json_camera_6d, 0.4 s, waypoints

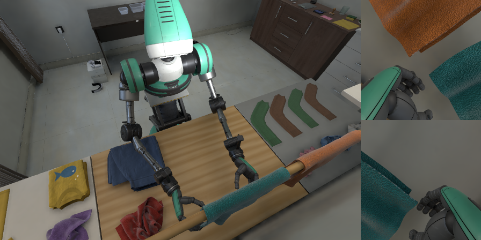R 84 352 622, 96 23 -17, -28 76 -58, 40, tips 15 19 124, 21 74 125, 4 75 125, -13 75 121, -28 77 109. L 258 280 683, -45 70 -55, -89 -37 26, 40, tips 15 -19 124, 21 -74 125, 4 -75 126, -13 -75 122, -28 -77 109. Base. Camera 1738, 1 -61 -80
{"right": {"position": [0.084, 0.352, 0.622], "rotation": [0.004, -0.605, -0.796, -0.280, 0.763, -0.582], "gripper": 0.040, "thumb": [0.015, 0.019, 0.124], "index": [0.021, 0.074, 0.125], "middle": [0.004, 0.075, 0.125], "ring": [-0.013, 0.075, 0.121], "little": [-0.028, 0.077, 0.109]}, "left": {"position": [0.258, 0.280, 0.683], "rotation": [0.024, -0.609, -0.793, -0.893, -0.370, 0.258], "gripper": 0.040, "thumb": [0.015, -0.019, 0.124], "index": [0.021, -0.074, 0.125], "middle": [0.004, -0.075, 0.126], "ring": [-0.013, -0.075, 0.122], "little": [-0.028, -0.077, 0.109]}, "base": [0.000, 0.000, 0.000]}

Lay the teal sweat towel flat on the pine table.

{"right": {"position": [0.084, 0.352, 0.622], "rotation": [0.004, -0.605, -0.796, -0.279, 0.763, -0.582], "gripper": 0.040, "thumb": [0.015, 0.020, 0.124], "index": [0.021, 0.074, 0.125], "middle": [0.004, 0.075, 0.125], "ring": [-0.013, 0.075, 0.121], "little": [-0.028, 0.077, 0.110]}, "left": {"position": [0.261, 0.286, 0.666], "rotation": [0.023, -0.609, -0.793, -0.897, -0.363, 0.253], "gripper": 0.040, "thumb": [0.015, -0.020, 0.124], "index": [0.021, -0.074, 0.125], "middle": [0.004, -0.074, 0.125], "ring": [-0.013, -0.075, 0.122], "little": [-0.028, -0.077, 0.109]}, "base": [0.000, 0.000, 0.000]}
